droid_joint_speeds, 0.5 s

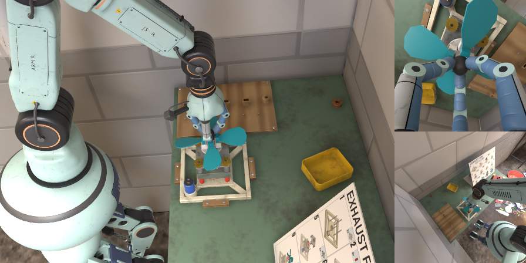R joints 11 3 127 2 42 -85, 339 -68 170, 1 0 -100, 30 95 0, 18, tips 0 -17 146, 15 9 146, -15 9 146. Torso joints 275. Base. Camera 215 -779 1035, 8 64 -77, 96 -25 -10

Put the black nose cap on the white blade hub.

[0.00, 0.02, 0.01, 0.00, -0.03, 0.00, 0.98, 0.000, 0.004, -0.002, -0.006, -0.003, -0.004, 0.006, -0.004, -0.004, 0.000, 0.000, 0.000, 0.000]
